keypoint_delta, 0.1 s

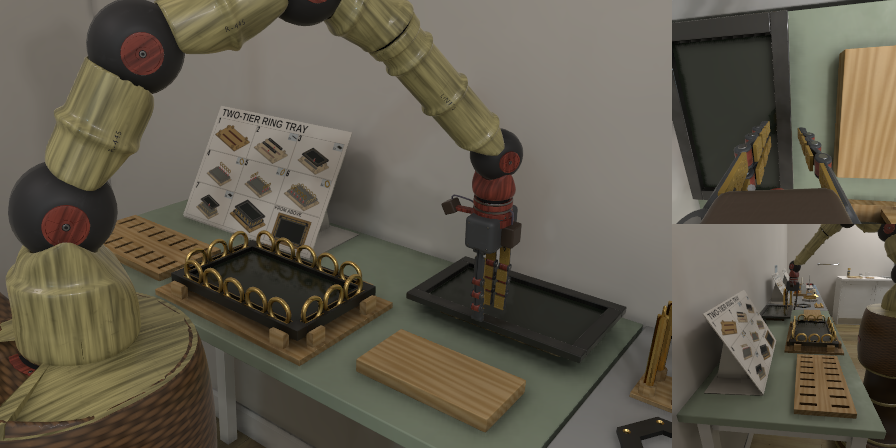R 275 576 1078, 5 100 7, -63 9 -77, 44. Base. Camera 635, 1 37 93, 100 -2 0

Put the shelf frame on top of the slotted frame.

R508515495502500500502500500
